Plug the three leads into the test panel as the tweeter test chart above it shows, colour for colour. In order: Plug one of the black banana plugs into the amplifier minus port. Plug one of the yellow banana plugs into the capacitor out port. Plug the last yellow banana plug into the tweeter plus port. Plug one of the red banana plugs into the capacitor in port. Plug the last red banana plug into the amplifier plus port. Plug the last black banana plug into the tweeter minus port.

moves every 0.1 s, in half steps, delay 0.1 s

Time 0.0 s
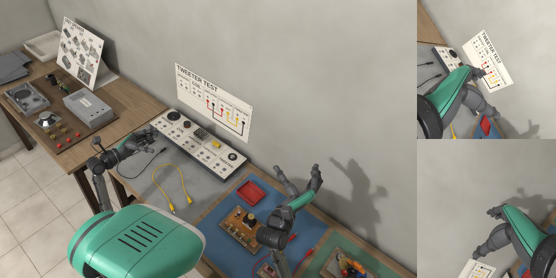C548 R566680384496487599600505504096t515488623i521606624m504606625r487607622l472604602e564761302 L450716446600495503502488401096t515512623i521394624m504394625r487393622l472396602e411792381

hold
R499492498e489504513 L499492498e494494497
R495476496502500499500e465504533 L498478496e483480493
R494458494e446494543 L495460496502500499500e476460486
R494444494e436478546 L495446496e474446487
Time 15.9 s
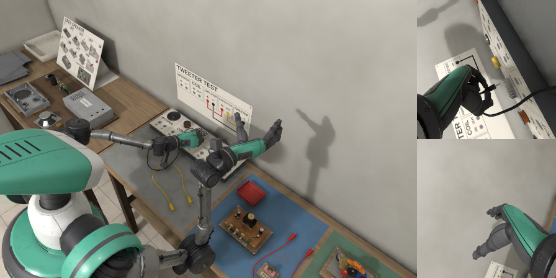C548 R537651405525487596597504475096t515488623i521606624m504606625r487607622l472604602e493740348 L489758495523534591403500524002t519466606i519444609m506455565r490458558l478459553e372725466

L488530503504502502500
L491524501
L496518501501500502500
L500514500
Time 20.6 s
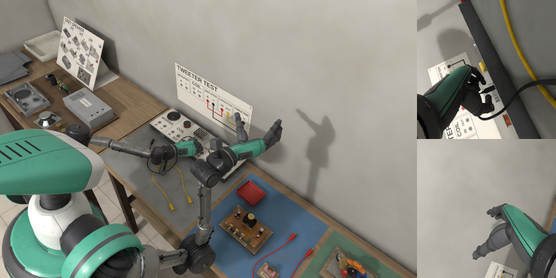C548 R537651405525487596597504475096t515488623i521606624m504606625r487607622l472604602e493740348 L486771495523533592403500525017t517475608i517431608m507455568r490459559l478460554e370730464

Lm500501505r500501505l501502503
Ll501501503
L499500498
L497500495
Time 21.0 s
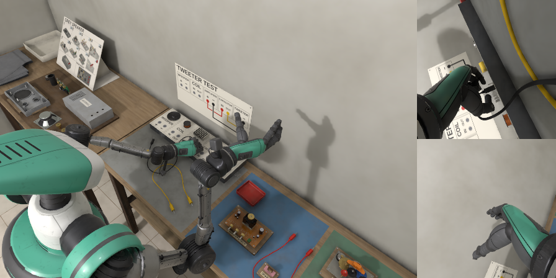C548 R537651405525487596597504475096t515488623i521606624m504606625r487607622l472604602e493740348 L486771495523533592403500525016t517475606i517431608m506456574r490460565l479462558e370730464

L497496488r500500501l500499501
L494492480
L494484473
L492476469
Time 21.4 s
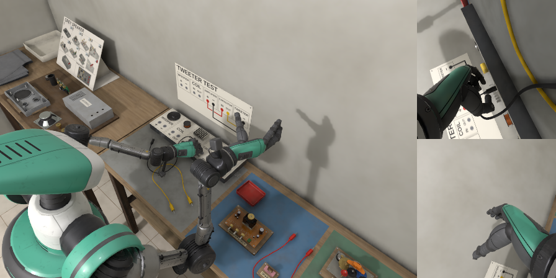C548 R537651405525487596597504475096t515488623i521606624m504606625r487607622l472604602e493740348 L485770492523533591403500525016t517475606i517431608m506456574r490460566l479461559e370730464

L492462469
L493450471
L493442471
L494444473497498499500e497476509
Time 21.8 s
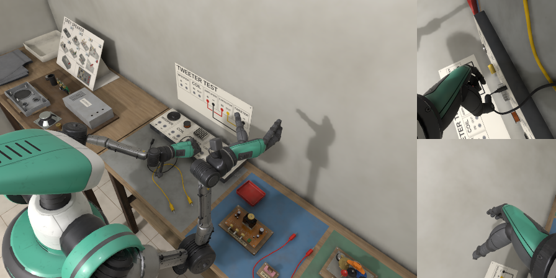C548 R537651405525487596597504475096t515488623i521606624m504606625r487607622l472604602e493740348 L483762485524533591403500525016t517475606i517431608m506456574r490460566l479461559e368729465

L496454479485496496500
L500466486473492492500
L500474486466490492500
L502476477463490491500
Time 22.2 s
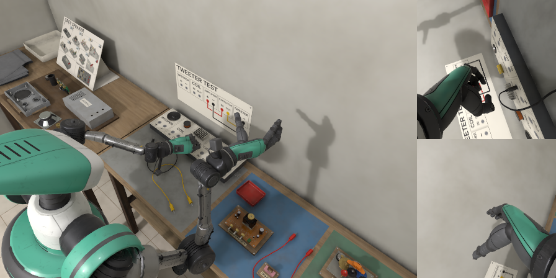C548 R537651405525487596597504475096t515488623i521606624m504606625r487607622l472604602e492740347 L482754481522543588402506521016t517475606i517431608m506456574r490460566l479461559e367725466

L499478469464490493500
L498482461464492493500
L499484455464492493500
L498488451462490494500
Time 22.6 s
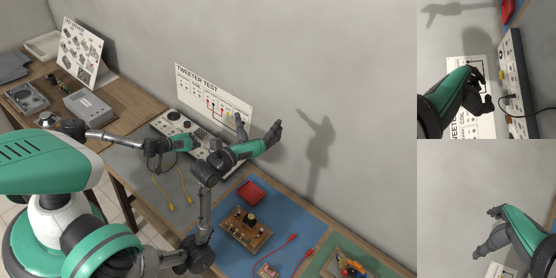C548 R537651405525487596597504475096t515488623i521606624m504606625r487607622l472604602e492740347 L482750474520563575402516512016t517475606i517431608m506456574r490460566l479461559e368724466

L498490446462490494500
L499492441462490494500e513504498
L499496438463492496500
L498500436464492497500
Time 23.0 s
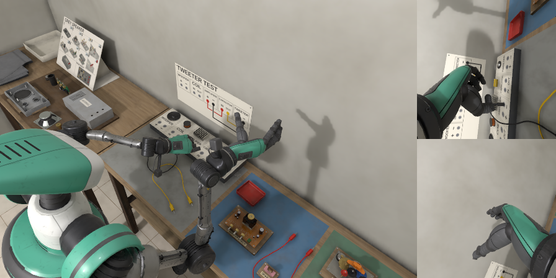C548 R537651405525487596597504475096t515488623i521606624m504606625r487607622l472604602e493740347 L482749464518578560402521502016t517475606i517431608m506456574r490460566l479461559e371726465

L497504435463490498500
L496508433462490497500
L497510435463490498500
L497514435463490498500
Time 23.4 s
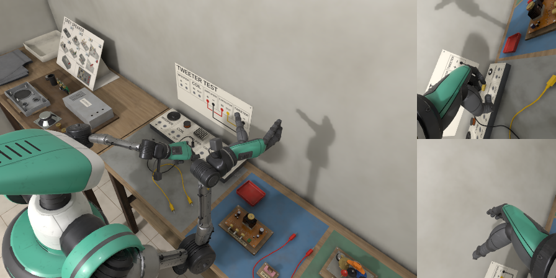C548 R537651405525487596597504475096t515488623i521606624m504606625r487607622l472604602e493740348 L481751448517592536403523489016t517475606i517431608m506456574r490460566l479461559e374729464

L498518439463490498500
L497526442462490501500
L498528446462490501500
L497532449462490501500
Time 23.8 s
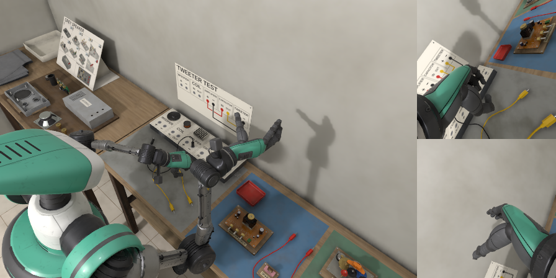C548 R537651405525487596597504475096t515488623i521606624m504606625r487607622l472604602e493740348 L481755435516598512405518476016t517475606i517431608m506456574r490460566l479461559e376734460

L497538456464488500500
L497544463465488502500e491526482
L498548472463488503500e487524484
L498550479463488503500
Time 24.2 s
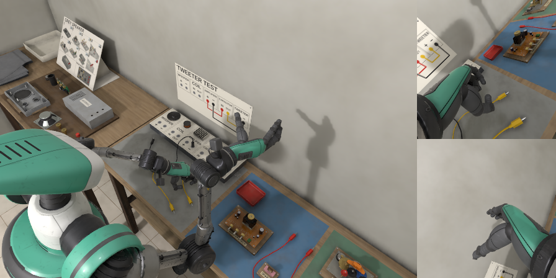C548 R537651405525487596597504475096t515488623i521606624m504606625r487607622l472604602e493740348 L480764425515598488407510465016t517475606i517431608m506456574r490460566l479461559e375741456

L499548488471488503500
L499540496478490503500
L499522498487494502500
hold
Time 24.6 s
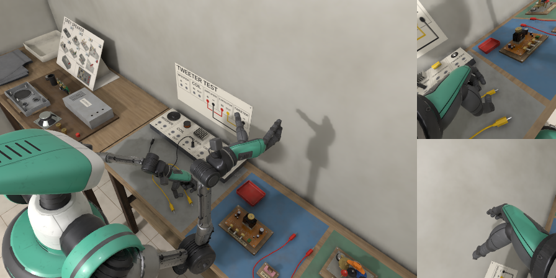C548 R537651405525487596597504475096t515488623i521606624m504606625r487607622l472604602e493740348 L480773423514594470410500457016t517475606i517431608m506456574r490460566l479461559e372745453

hold
hold
L504518507
L509536513502500499500
L509546513
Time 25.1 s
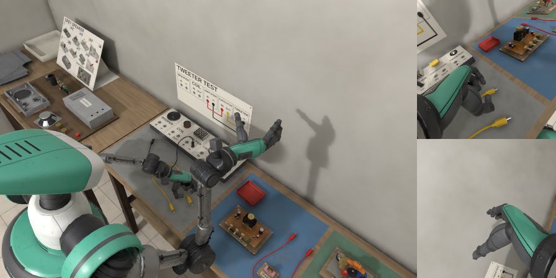C548 R537651405525487596597504475096t515488623i521606624m504606625r487607622l472604602e493740348 L481775423514594469410500457016t517475606i517431608m506456574r490460566l479461559e372746453

L508540512
L504532507
L502526503
L502522499
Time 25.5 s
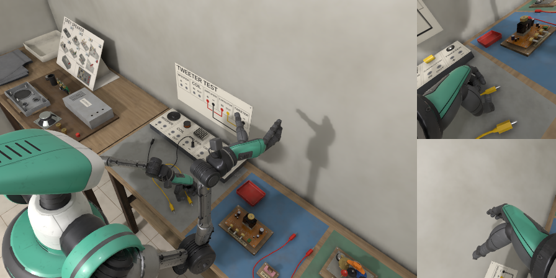C548 R537651405525487596597504475096t515488623i521606624m504606625r487607622l472604602e493740348 L482783425515594470410500457016t517475606i517431608m506456574r490460566l479461559e371748451

L500520500
L500512500
hold
L500500500
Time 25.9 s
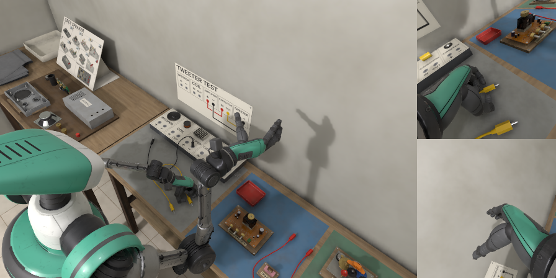C548 R537651405525487596597504475096t515488623i521606624m504606625r487607622l472604602e493740348 L482786425515594470410500457016t517475606i517431608m506456574r490460566l479461559e371749450

hold
Lt500497500i500503500
L500502500t501495500i501505500
hold
Li501505500
Li500505500
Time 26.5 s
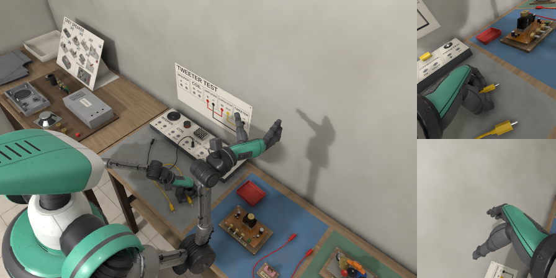C548 R537651405525487596597504475096t515488623i521606624m504606625r487607622l472604602e493740348 L482786425515594470410500457010t517471606i518436608m507456574r490460566l479461559e371749450

L500502500t500498500i500505500
Lt500498500i500505500
Lt500497500i501505500
Lt500496500i501505500
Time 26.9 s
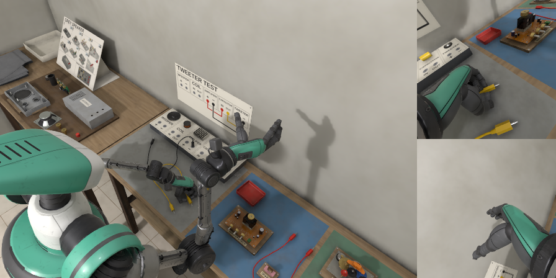C548 R537651405525487596597504475096t515488623i521606624m504606625r487607622l472604602e493740348 L482786425515594470410500457005t518469606i518441608m507456574r490460566l479461559e371749450

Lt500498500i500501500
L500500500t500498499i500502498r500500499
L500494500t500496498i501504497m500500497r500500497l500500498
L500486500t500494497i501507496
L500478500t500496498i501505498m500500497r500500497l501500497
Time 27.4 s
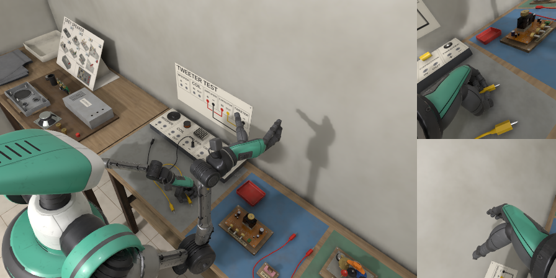C548 R537651405525487596597504475096t515488623i521606624m504606625r487607622l472604602e493740348 L482786425515594470410500456003t518467606i519443608m507456573r490460565l479461559e371749450

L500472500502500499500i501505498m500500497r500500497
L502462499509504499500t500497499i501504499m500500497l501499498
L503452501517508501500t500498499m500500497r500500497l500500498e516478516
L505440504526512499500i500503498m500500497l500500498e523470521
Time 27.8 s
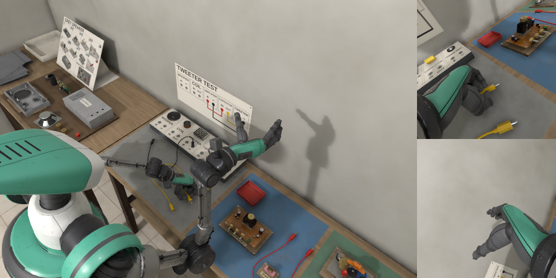C548 R537651405525487596597504475096t515488623i521606624m504606625r487607622l472604602e493740348 L482781426515595472410502457001t518466606i519443608m507456569r490460561l479460556e371748451

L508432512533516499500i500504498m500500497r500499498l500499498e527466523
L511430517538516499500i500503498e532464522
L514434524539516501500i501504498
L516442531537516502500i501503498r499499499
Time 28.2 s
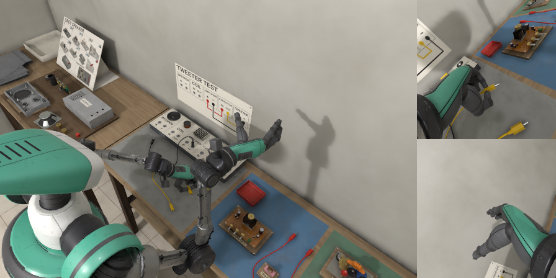C548 R537651405525487596597504475096t515488623i521606624m504606625r487607622l472604602e493740348 L484768428514599492406510468001t518466606i518443608m507456566r491459559l479459553e377741455

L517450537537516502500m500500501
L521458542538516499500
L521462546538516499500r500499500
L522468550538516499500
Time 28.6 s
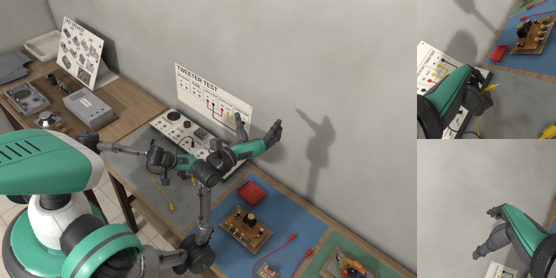C548 R537651405525487596597504475096t515488623i521606624m504606625r487607622l472604602e493740348 L487758436514598516403517482001t518466606i519443608m507456566r490459558l479459553e382734459

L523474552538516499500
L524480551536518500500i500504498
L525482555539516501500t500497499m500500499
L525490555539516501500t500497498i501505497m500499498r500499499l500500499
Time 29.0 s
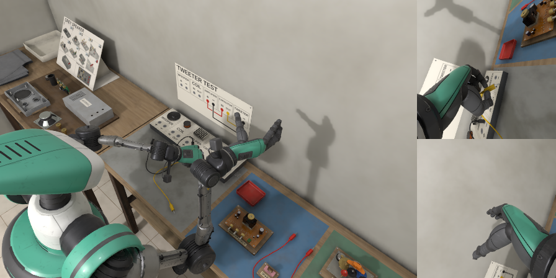C548 R537651405525487596597504475096t515488623i521606624m504606625r487607622l472604602e493740348 L492752447517590539402519498001t518466606i519443608m507456566r490458558l479459553e384728461

L524494554538516499500t500496498i501506497r500499498
L524500554536518500500t500495497m500499498l500499498
L524504554538516499500t500494497i501507496e497484507
L523508549538516499500
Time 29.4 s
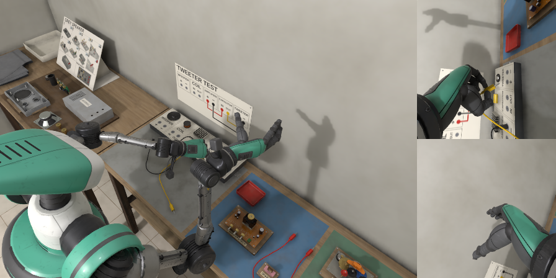C548 R537651405525487596597504475096t515488623i521606624m504606625r487607622l472604602e493740348 L498750459522577559403517515002t518466606i518443608m507455564r490457557l478459552e384725463

L523510545538518499500t500493497i501508496m500500499r499500499
L521518542536518500500t500494497
L519520540538516499500t500493497
L518524534538516499500t500495498i501506497
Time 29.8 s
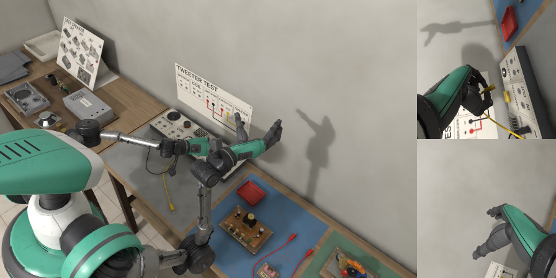C548 R537651405525487596597504475096t515488623i521606624m504606625r487607622l472604602e492740347 L502751469529562573405512528002t518466606i518444608m507455563r490457556l478458551e384723463

L516526528536518500500t500497499i501504498m500500501
L512526518532516501500r500500501l500501501
L508522512524512501500m500501502r500500502
L505512504513506498500m500501502l501501502
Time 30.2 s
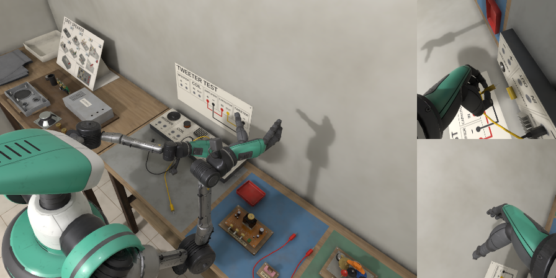C548 R537651405525487596597504475096t515488623i521606624m504606625r487607622l472604602e492740347 L506756476538542582409503541002t518466606i519444608m507455563r489457556l478458551e384725462

L501502502
hold
L498498501500500500500
L498502501
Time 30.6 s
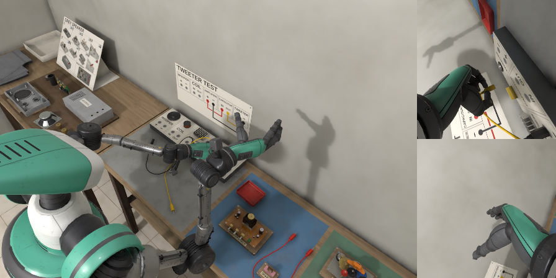C548 R537651405525487596597504475096t515488623i521606624m504606625r487607622l472604602e492740347 L507758477542534584410500544001t518466606i519444608m507456565r490457558l479459553e384726462

L494512502501500502500
L489526502504500502500
L488532503504500502500
L489532502504500502500
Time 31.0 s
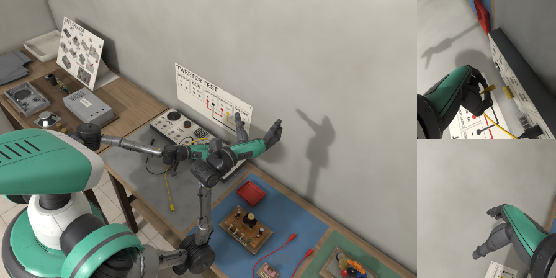C548 R537651405525487596597504475096t515488623i521606624m504606625r487607622l472604602e492740347 L506761478541533585410498545001t518466606i519444608m507456565r490457558l479459553e383727462

L493524500
L496520498
L500514500
L500512500
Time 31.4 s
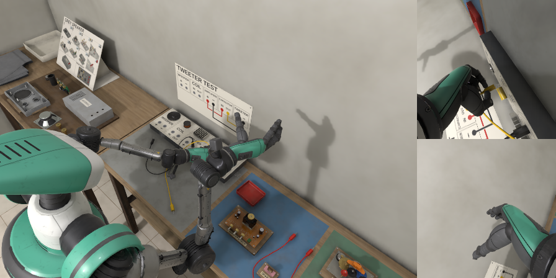C548 R537651405525487596597504475096t515488623i521606624m504606625r487607622l472604602e492740347 L505765478541532585410497544001t518466606i519444608m507456565r490457558l479459553e382730461

L500510500
L497508499e501496502
L498506497e501496502
L497504495e498500501
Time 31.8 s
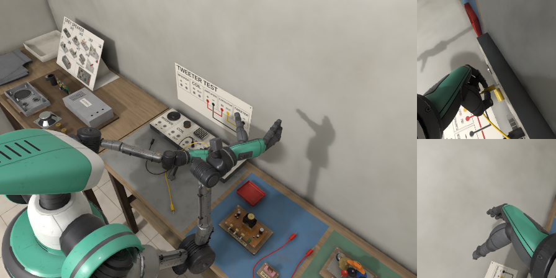C548 R537651405525487596597504475096t515488623i521606624m504606625r487607622l472604602e492740347 L504768478541532585410497544001t518466607i519444608m507456565r490457558l479459553e382731460

hold
hold
hold
hold
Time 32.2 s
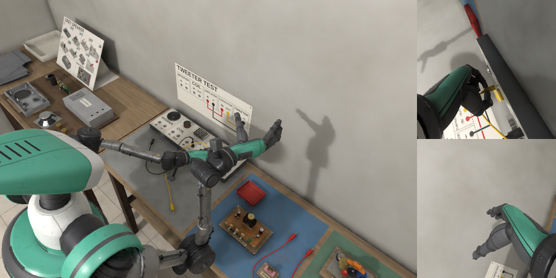C548 R537651405525487596597504475096t515488623i521606624m504606625r487607622l472604602e493740348 L504768477541532585410497544001t518466607i519444609m507456565r490457558l479459553e382731460

hold
Lt501494497i501507496m500500501r500501501
L500502500t501489494i502511493r500501500
L500504500499500498500t502487493i503513492m500500499r500500499l500500499
L500508500t502485492i503515490m500499498r500499498l500499499
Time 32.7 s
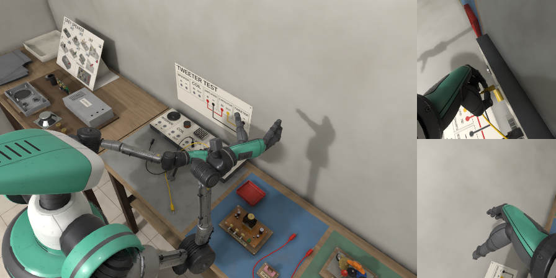C548 R537651405525487596597504475096t515488623i521606624m504606625r487607622l472604602e493740348 L504769477541532585410497544001t518466606i518444608m507456566r490458559l479459553e382731460

L497512499499500498500t503483490i504517488l500499498
L499512498499500498500t503480488i505519486m500499498r500499498
L499514498t503478486i505521484
L499516498t504476484i506523481
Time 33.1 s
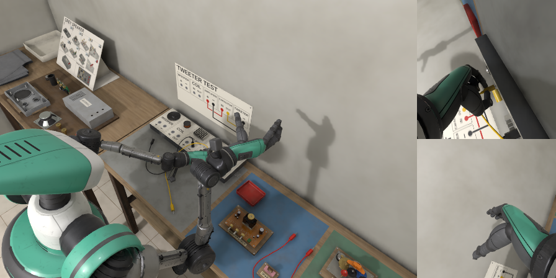C548 R537651405525487596597504475096t515488623i521606624m504606625r487607622l472604602e493740348 L504770477542532585410499544001t517466606i518444609m507455563r490457556l478458551e382732459

L499520498t504474482i506525479
L499520498
hold
Li507525478
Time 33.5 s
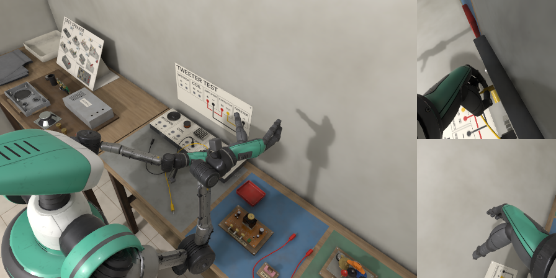C548 R536650405525487596597504475096t515488623i521606624m504606625r487607622l472604602e493740348 L504771477542532585410499544001t517465606i518444609m507455563r490457556l478458551e382734459

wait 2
L501508497
L501502497
L502500499
L502498499
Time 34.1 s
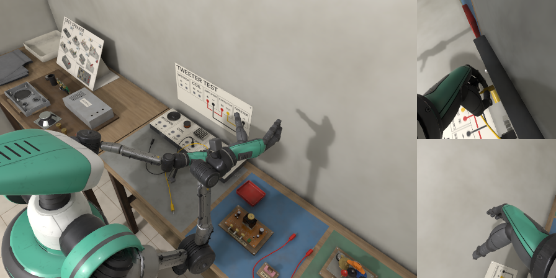C548 R536651405525487596597504475096t515488623i521606624m504606625r487607622l472604602e493740348 L504771477541533585410499544001t517465606i518444609m507455563r490457556l478458551e382733459

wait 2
Lt502486492i503515490
L501498497t499500500i500501500
Lt500501500i500499500
Lt500502500i500498500
L500498500t500502500i500497500
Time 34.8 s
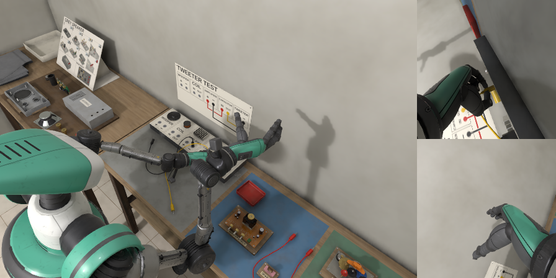C548 R537651405525487596597504475096t515488623i521606624m504606625r487607622l472604602e493740348 L504771477542533585410499544002t517466607i518443609m507455563r490457556l478458551e382733459

Lt500503500i499497500
Lt500509501i499491499m500501504r500502503l500501503
Lt500509501i499490499m500501506r500503504
Lt500505500i499492499r500502507l501502506
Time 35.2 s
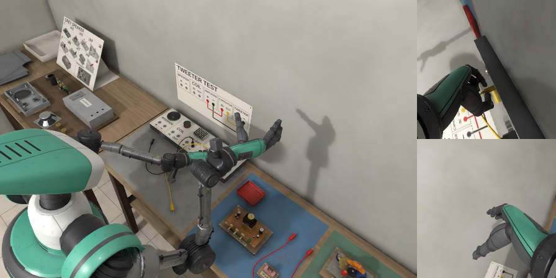C548 R537651405525487596597504475096t515488623i521606624m504606625r487607622l472604602e493740348 L504771477542533585410499544011t517472607i518437609m507455565r490458557l478459552e382733459

Lt500500499m499500506
Lm499500505r500501503l500500503
Lm500501505r500500502l500500502
Lr500500502l500500502
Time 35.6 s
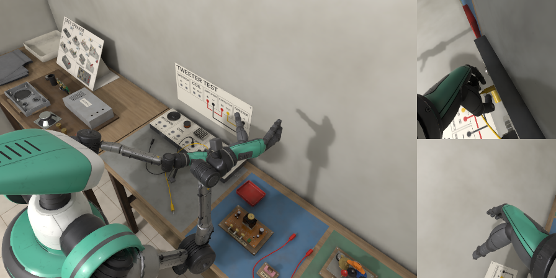C548 R537651405525487596597504475096t515488623i521606624m504606625r487607622l472604602e493740348 L504771477542533585410499544016t517475607i517431608m506456572r490460563l478460557e382733459

L499500498r500500502
L497498492r500500502
L492496484
L487488477
